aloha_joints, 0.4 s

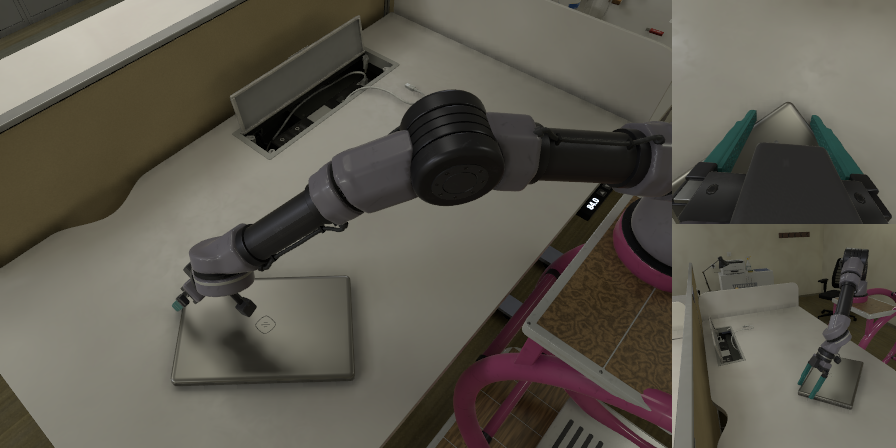R joints -51 70 -5 61 -46 36 66, 844 461 25, 53 3 -85, 6 -100 0, 80. Camera 267 671 922, 43 -45 -79, -74 -68 -2
[-0.882, 1.230, -0.093, 1.067, -0.800, 0.623, 1.154, 1.00]

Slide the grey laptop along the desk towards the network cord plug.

[-0.982, 1.174, -0.139, 1.233, -0.845, 0.415, 1.239, 1.00]
